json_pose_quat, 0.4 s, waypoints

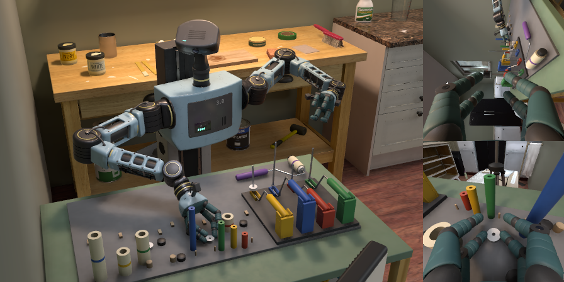R 600 -305 38, 89 3 -45, 4 -100 1, 32, tips 19 -24 131, 19 24 131, -19 18 134, -19 -18 134. L 363 309 177, 49 -87 -1, -2 0 -100, 34, tips 18 26 131, 19 -25 130, -19 -25 131, -19 25 131. Base. Camera 1610 -910 950, -76 46 -46, 53 85 -1
{"right": {"position": [0.600, -0.305, 0.038], "rotation": [0.008, -0.852, -0.019, -0.523], "gripper": 0.032, "thumb": [0.019, -0.024, 0.131], "index": [0.019, 0.024, 0.131], "middle": [-0.019, 0.018, 0.134], "ring": [-0.019, -0.018, 0.134]}, "left": {"position": [0.363, 0.309, 0.177], "rotation": [0.175, -0.186, 0.685, -0.682], "gripper": 0.034, "thumb": [0.018, 0.026, 0.131], "index": [0.019, -0.025, 0.130], "middle": [-0.019, -0.025, 0.131], "ring": [-0.019, 0.025, 0.131]}, "base": [0.000, 0.000, 0.000]}

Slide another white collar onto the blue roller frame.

{"right": {"position": [0.595, -0.288, 0.101], "rotation": [0.006, -0.853, -0.012, -0.522], "middle": [-0.019, 0.009, 0.131], "ring": [-0.019, -0.009, 0.131]}, "left": {"gripper": 0.035}}
